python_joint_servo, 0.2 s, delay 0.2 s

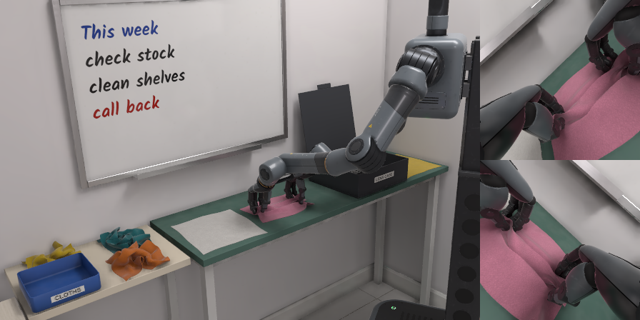R joints 25 -1 -64 64 -15 -74 94, 505 76 18, 0 1 -100, 95 -32 0, 33, tips 19 23 126, 26 71 125, 6 76 125, -15 71 122. L joints 18 36 -35 80 51 -39 -17, 586 219 17, 3 -1 -100, -79 61 -3, 0, tips 18 -48 118, 25 -61 125, 6 -59 124, -13 -54 121. Torso joints 759. Base. Camera -98 1710 740, 44 -85 -30, -90 -44 -5
right.servo_j([0.443, -0.016, -1.125, 1.124, -0.268, -1.300, 1.634])
right.gripper.move(0.033)
right.move_thumb(0.019, 0.023, 0.126)
right.move_index(0.026, 0.071, 0.125)
right.move_middle(0.006, 0.076, 0.125)
right.move_ring(-0.015, 0.071, 0.122)
left.servo_j([0.309, 0.620, -0.614, 1.389, 0.890, -0.688, -0.301])
left.gripper.move(0.000)
left.move_thumb(0.018, -0.048, 0.118)
left.move_index(0.025, -0.061, 0.125)
left.move_middle(0.006, -0.059, 0.124)
left.move_ring(-0.013, -0.054, 0.121)
torso.move(0.759)
base.move(0.000, 0.000, 0.000)

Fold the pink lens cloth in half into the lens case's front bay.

right.servo_j([0.450, -0.018, -1.128, 1.098, -0.273, -1.287, 1.645])
right.gripper.move(0.000)
right.move_thumb(0.023, 0.042, 0.123)
right.move_index(0.024, 0.053, 0.122)
right.move_middle(0.006, 0.057, 0.122)
right.move_ring(-0.013, 0.054, 0.120)
left.servo_j([0.315, 0.617, -0.616, 1.379, 0.895, -0.690, -0.305])
left.move_thumb(0.021, -0.068, 0.108)
left.move_index(0.023, -0.038, 0.115)
left.move_middle(0.006, -0.050, 0.119)
